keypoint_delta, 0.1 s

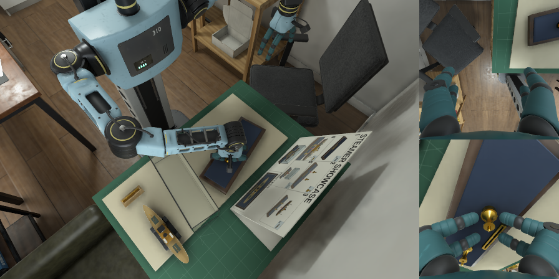R 71 829 336, 0 99 10, -100 0 6, 28, tips 18 -22 109, 19 22 109, -19 22 109, -19 -22 109. L 241 603 679, 0 100 0, -72 0 -69, 112, tips 19 66 131, 19 -66 131, -19 -66 131, -19 66 131. Base. Camera 1687, 0 90 44, 100 0 0

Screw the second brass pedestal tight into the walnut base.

R500500500495500501504500499t500500500i500500500m500500500r500500500 L500500500500501500500500500 B500500500
